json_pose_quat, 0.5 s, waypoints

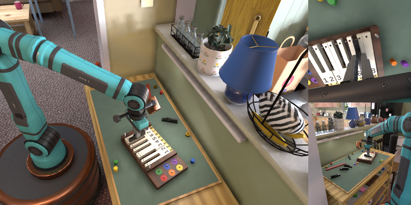R 581 65 94, 0 1 -100, -80 60 1, 9. Camera 805 -502 863, -19 70 -68, 95 31 5
{"arm": {"position": [0.581, 0.065, 0.094], "rotation": [0.000, 0.450, -0.893, -0.004], "gripper": 0.009}}

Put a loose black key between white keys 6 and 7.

{"arm": {"position": [0.581, 0.060, 0.086], "rotation": [0.002, 0.452, -0.892, -0.002], "gripper": 0.006}}
